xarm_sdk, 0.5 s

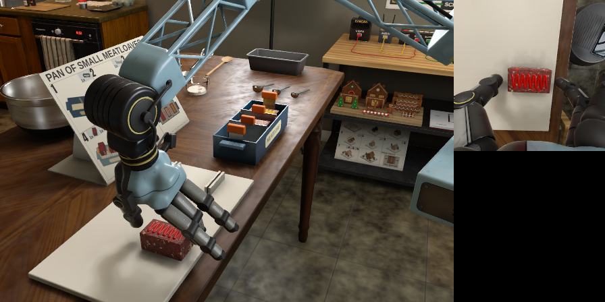R 517 500 66, 8 -26 -96, -95 -30 1, 104, tips 0 -65 176, 30 124 157, 0 62 178, -30 125 157. Camera 4 905 562, 59 -66 -46, -75 -66 0
arm.set_servo_cartesian([516.5, 500.4, 65.5, 179.6, -15.8, -72.3])
arm.set_gripper_position(581)
arm.move_thumb(0.0, -65.0, 175.9)
arm.move_index(30.3, 124.4, 156.9)
arm.move_middle(0.0, 62.4, 178.2)
arm.move_ring(-30.3, 124.6, 156.7)

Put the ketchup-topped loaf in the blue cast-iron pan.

arm.set_servo_cartesian([515.9, 500.6, 54.8, 179.6, -15.7, -72.2])
arm.set_gripper_position(585)
arm.move_thumb(0.0, -65.1, 175.9)
arm.move_index(30.3, 124.3, 156.4)
arm.move_middle(0.0, 62.8, 178.2)
arm.move_ring(-30.3, 125.2, 156.5)
